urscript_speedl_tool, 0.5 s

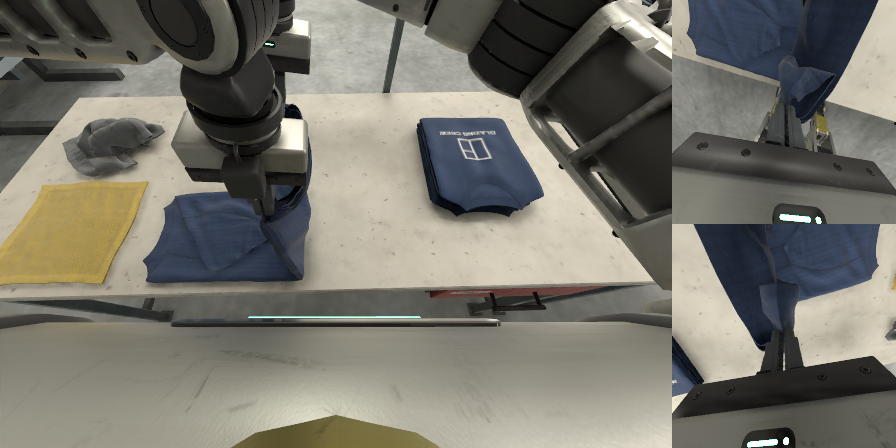R -106 254 370, -14 99 -1, -99 -14 -5, 5. L -98 256 165, -14 99 -1, 99 14 5, 2. Base. Head 0 62. Camera 1338, 0 88 47, 100 0 0

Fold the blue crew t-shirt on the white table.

speedl(in_tool([-0.008, -0.059, -0.009, 0.00, -0.02, 0.13]), a=5) # right
rq_move(240) # right
speedl(in_tool([0.010, 0.033, -0.004, 0.00, 0.02, 0.13]), a=5) # left
rq_move(255) # left
set_base([0.000, 0.000, 0.133])
set_head([0.00, 0.00])
